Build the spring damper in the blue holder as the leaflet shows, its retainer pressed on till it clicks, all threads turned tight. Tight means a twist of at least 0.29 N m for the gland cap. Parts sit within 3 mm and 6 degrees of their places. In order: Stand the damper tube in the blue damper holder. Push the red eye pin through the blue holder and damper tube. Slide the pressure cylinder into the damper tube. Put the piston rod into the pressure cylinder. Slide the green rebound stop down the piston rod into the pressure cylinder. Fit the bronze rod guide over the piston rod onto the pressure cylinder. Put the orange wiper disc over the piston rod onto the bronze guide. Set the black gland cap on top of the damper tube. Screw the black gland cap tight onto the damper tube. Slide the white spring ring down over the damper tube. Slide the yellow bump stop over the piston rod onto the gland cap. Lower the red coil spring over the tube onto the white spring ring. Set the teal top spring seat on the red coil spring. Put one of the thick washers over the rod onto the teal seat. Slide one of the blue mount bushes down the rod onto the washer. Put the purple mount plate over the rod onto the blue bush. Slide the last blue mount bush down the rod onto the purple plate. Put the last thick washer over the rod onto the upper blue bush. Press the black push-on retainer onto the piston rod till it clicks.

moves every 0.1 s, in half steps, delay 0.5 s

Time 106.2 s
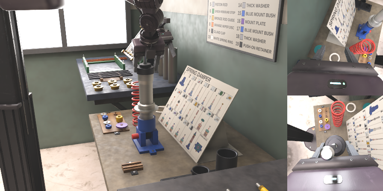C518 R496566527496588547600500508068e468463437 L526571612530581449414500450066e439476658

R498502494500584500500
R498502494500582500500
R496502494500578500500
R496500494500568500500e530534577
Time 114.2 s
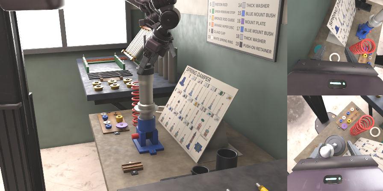C518 R495566527457588520542500591079e480452470 L526571613530581449414500450066e438476658

hold
R496500498500524500500
R498500500500548500500
R498500500500566500500
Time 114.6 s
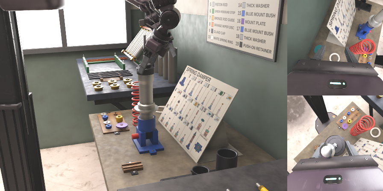C518 R495566526457588520542500591068e480452470 L526571613530581449414500450066e438476658

R498500500500578500500
R498500500500584502500
R500500500500586502500
R500500498500586502500
R500500498502584500500
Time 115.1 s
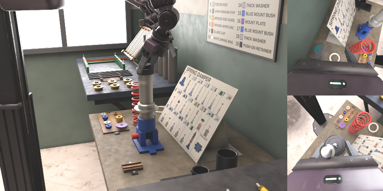C518 R495566527464588530563500578068e478455458 L526571612530581449414500450066e438476658

R500500498502584500500
R500500498502586500500
R500500496500586500500e496520496
R500500496500584500500
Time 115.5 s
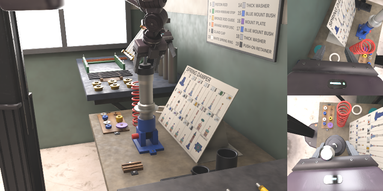C518 R496566527489589545597500524068e470462440 L525571612530581449414500450066e438476658

R498502496500586500500
R498502494500586500500
R498502494500582500500
R498502494500576500500e534534575
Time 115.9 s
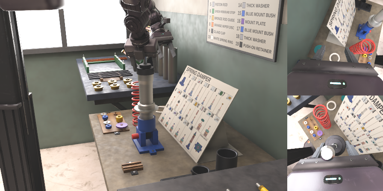C518 R497566527520588543591500459068e466468434 L526571612530581449414500450066e439476658

R496500496500566500500
R496500496500552500511
R496500496500528500500
R496500498500510500500
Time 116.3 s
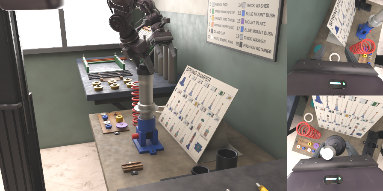C518 R497566526542588522547500412068e470475442 L526571613530581449414500450066e439476658

hold
hold
hold
R498498500500494500500
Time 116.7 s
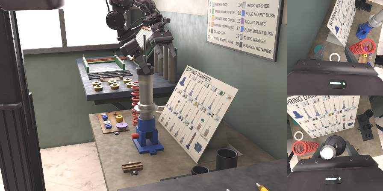C518 R498566526547588501503500400068e475480455 L526571613530581449414500450066e439476658

R498500500500474500500
R498500498500450500500e483468440
R496498498502430500500e476450425
R496496500502420500500
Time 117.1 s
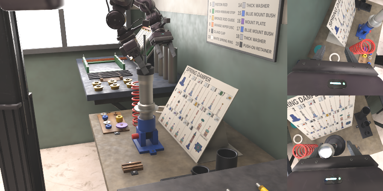C518 R497566526547588500501500400079e475481456 L526571612530581449414500450066e439476658

R496498500502412500500
R496498502502404500500
R496498504502400500500
R496498502500400500500e502468502
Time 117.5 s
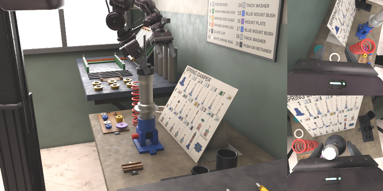C518 R497567526545588512528499404079e472474445 L526571613530581449414500450066e439476658

R494498500500400500500
R494498500502402502500
R494498498500402502500
R494498498500402500500e544464585
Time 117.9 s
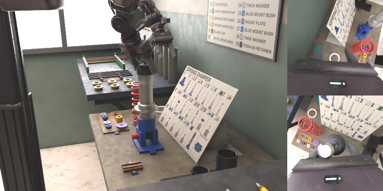C518 R497567526527588538583500444079e466467434 L525571612530581449414500450066e439476658

R492498498500404500500
R492498496500406500500
R494498496500418500500
R496496496500436500477
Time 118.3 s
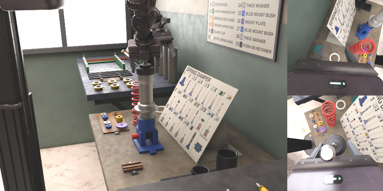C518 R496567527492588546599500517079e472460443 L526571612530581449414500450066e439476658

R496498496500462500500
hold
R496500494500498500500
hold
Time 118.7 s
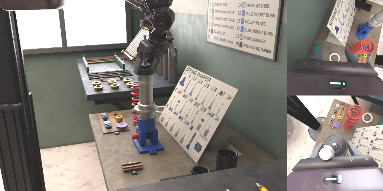C518 R495567527464588529563500578079e479453465 L526571613530581449414500450066e439476658

hold
hold
hold
hold
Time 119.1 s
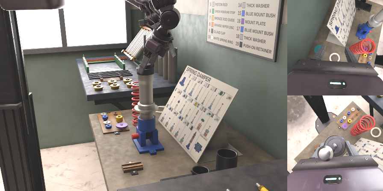C518 R495566526457588520542500591067e480452471 L525571612530581449414500450066e439476658

R498500498500524500500
R500500498500548500500
R500500498500566500500
R500500498500578500500
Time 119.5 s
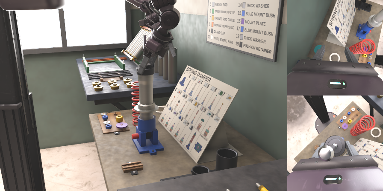C518 R495566526457588520542500591067e480452471 L526571613530581449414500450066e439476658

R500500498500584500500
R500500498502586500500
R500500498502586500500
R500500498502586500500
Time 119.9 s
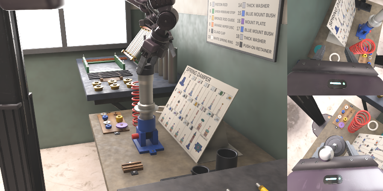C518 R495566527466588532568500573067e478455459 L525571612530581449414500450066e439476658

R500500496500586500500
R500500496500586500500e485522478
R500500496500586500500
R500500496500586500500
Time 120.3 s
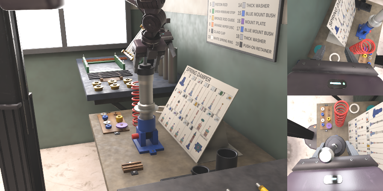C518 R496566527492588546599500516067e470461440 L526571612530581449414500450066e439476658

R498500494500586500500
R498500494500586500500e527528545
R498500494500584500500
R496500494500578500500
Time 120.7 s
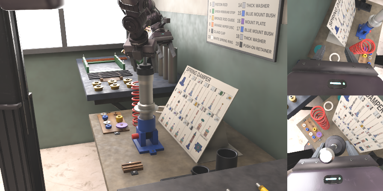C518 R497566527522588541588500452067e466467434 L526571613530581449414500450066e439476658

R496500496500566500500
R496500496500552500512
R496500496500530498500
hold
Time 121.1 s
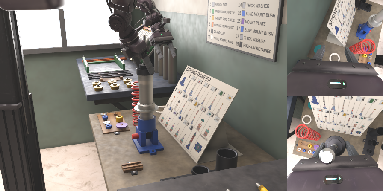C518 R498566526543588519540500408067e471473443 L526571612530581449414500450066e439476658

hold
R494500498
hold
R498498500500496500500
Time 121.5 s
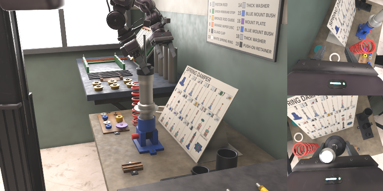C518 R498566526547588501502500400067e475480455 L526571613530581449414500450066e439476658

R498498500500474502500
R498500500500450502500e485464446
R498500500500430500500e482446436
R496498500502418500500
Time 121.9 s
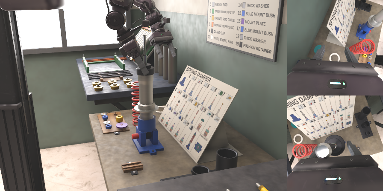C518 R497567526547588501502500400079e475480455 L525571612530581449414500450066e439476658

R494496502502410500500
R496496502502404500500
R498496502502402500500
R496498502502400500500e502468498
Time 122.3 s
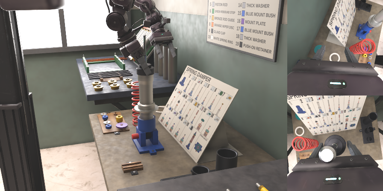C518 R497567526544589516535499406079e472473445 L526571612530581449414500450066e439476658

R494498502502400500500
R494498500502402500500
R494498498500402500500
R492498496500402500500
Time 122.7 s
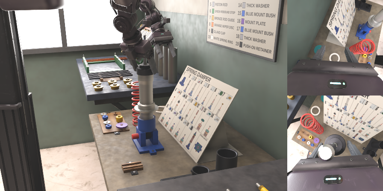C518 R497567527522589540588500452079e467466435 L525571612530581449414500450066e439476658

R492498498502404500500
R494498498500406500500
R496496496500420500500
R496498496500438500477
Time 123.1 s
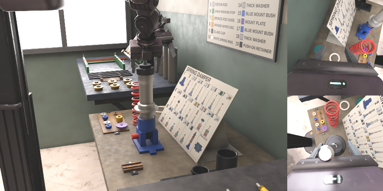C518 R496567527488589545596500526079e472459443 L526571612530581449414500450066e438476658

R496498496500462500500
R496498496500484500500
hold
hold
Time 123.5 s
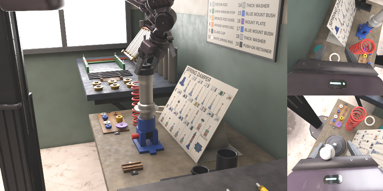C518 R495567527462588527557500582079e479453464 L526571613530581449414500450066e438476658

hold
hold
hold
hold
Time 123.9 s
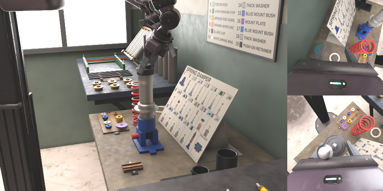C518 R495566526457588520542500591067e480452471 L525571612530581449414500450066e438476658

hold
hold
R498500498
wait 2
R498500500500524500500
R498502500500548500500
R500502500500566500500
R500502500500578500500
R500502500500584500500
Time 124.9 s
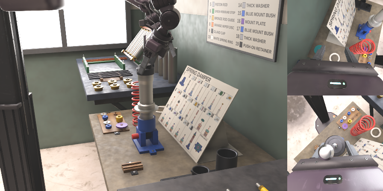C518 R495566526457588520542500591067e480452471 L525571612530581449414500450066e438476658

R500502500500586500500
R500502500502586500500
R500502498502586500500
R500502498500586500500
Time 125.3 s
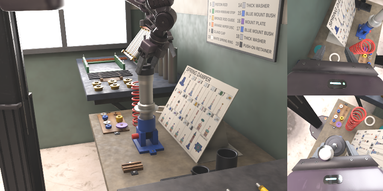C518 R496566527471588537579500561067e476456454 L525571612530581449414500450066e439476658

R500502498500586500500
R500502496500586500500e494524494
R500502496500586500500
R500502496500586500500
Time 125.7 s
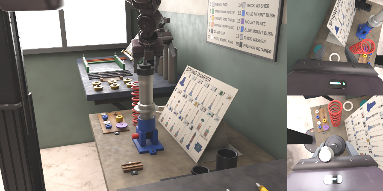C518 R496566527500588547600500500067e469463438 L525571612530581449414500450066e439476658

R498502496500584500500
R498502496500582500500e533534559
R498502496500578500500
R498502496500566500500
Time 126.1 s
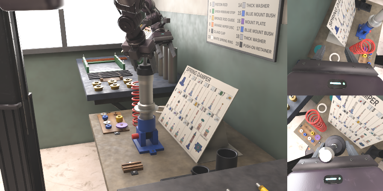C518 R497567527529588536578500438067e467469435 L526571613530581449414500450066e439476658

R496502496500552500512
R496500498500530500500
hold
hold
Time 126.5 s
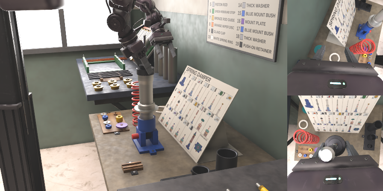C518 R498567526545588512527500404067e472476447 L526571612530581449414500450066e439476658

hold
hold
R498500498500496500500
R498500500500474500500
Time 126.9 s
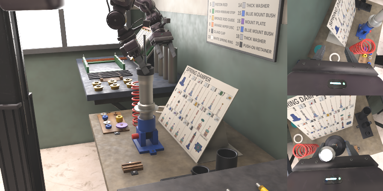C518 R498567526547588501502500400070e475481455 L526571612530581449414500450066e439476658

R498500500500450500500e487464444
R496498498500432500500e482448434
R496498498502420500500
R496498502502410500500e471456441
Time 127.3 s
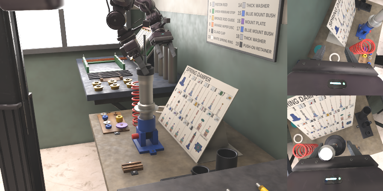C518 R497567526547588501503500400079e475481455 L526571613530581449414500450066e439476658

R496496504502404500500
R496496504502400500500
R494498502502400500500
R494498500502400500500
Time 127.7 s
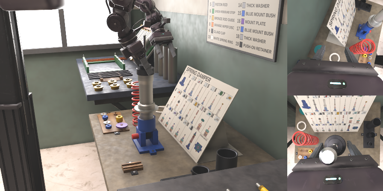C518 R497567526540589522549500413079e470472441 L526571612530581449414500450066e439476658

R494498498500402500500
R494498498500402500500
R492500498500402500500
R492498496500404500500
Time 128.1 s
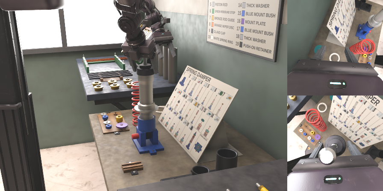C518 R497567527514589544595500470079e467465436 L526571612530581449414500450066e439476658

R494498496500406502500
R496498496500420502500
R496498498500438500477
R494498496500462500500
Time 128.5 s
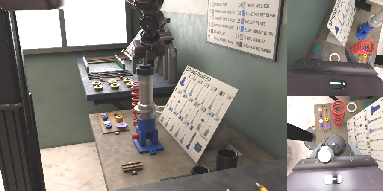C518 R496567527480589542590500544079e474459448 L526571612530581449414500450066e439476658

R496498496500486500500
hold
hold
hold
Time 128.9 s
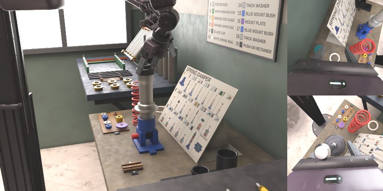C518 R496567527459588522548500588079e480453469 L526571613530581449414500450066e439476658

hold
hold
hold
R498500500500522498500
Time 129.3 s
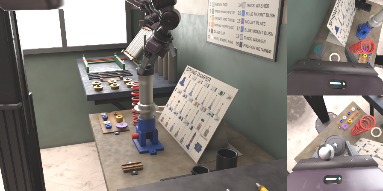C518 R495567526457588520542500591067e480453471 L525571612530581449414500450066e439476658

R498500500500548498500
R498500500502568498500
R500500500502578500500
R500500500502582500500
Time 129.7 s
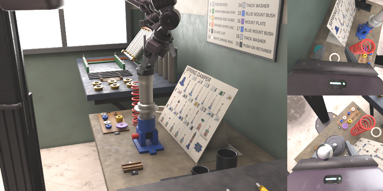C518 R495567526457588520542500591067e480453471 L526571612530581449414500450066e439476658

R500500500502586500500
R500500500500586500500
R500500498500584500500
R500500498502584498500e477522465
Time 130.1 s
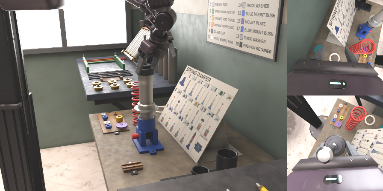C518 R496567527472589537579500561067e476457453 L526571612530581449414500450066e439476658

R500500498502586498500
R500500498500586500500
R500500496500584500500
R500500496500584500500
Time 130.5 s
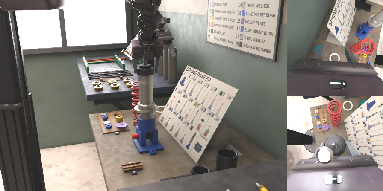C518 R496567527500589546600500499067e469464437 L525571612530581449414500450066e439476658

R498500496500584500500
R498500496500582500500e533534561
R498500496500578500500
R496500496500566500500
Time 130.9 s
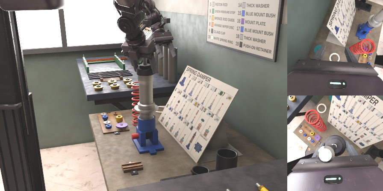C518 R497567527530588537578500437067e466469435 L525571612530581449414500450066e439476658

R496500496500552500512
R496498498500528500500
hold
hold
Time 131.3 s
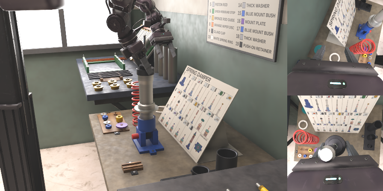C518 R498567526546588512526500403067e472477447 L526571612530581449414500450066e439476658

R496498498500500500500
hold
R498500500500496500500
R498500500500474502500e495480470
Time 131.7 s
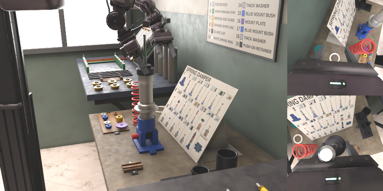C518 R498567526547588501502500400067e475481455 L526571612530581449414500450066e439476658

R498500498500450502500e485464444
R496498498500432500500e480452431
R494498498502418500500
R496498502502410500500
